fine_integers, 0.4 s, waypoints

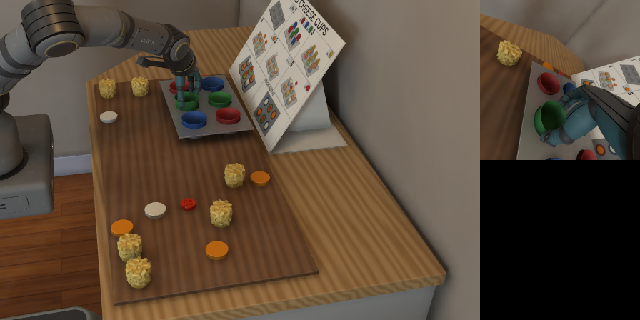R 504 168 59, 0 0 -100, 56 83 0, 50, tips 13 7 105, 18 69 106, 3 68 105. Base. Camera 286 -1123 788, 22 79 -57, 97 -25 3
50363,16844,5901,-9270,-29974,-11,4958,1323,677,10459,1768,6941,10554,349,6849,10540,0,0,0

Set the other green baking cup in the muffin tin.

50363,16844,5101,-9433,-29932,13,5427,1328,393,10456,1770,7194,10554,349,7164,10544,15,10,2
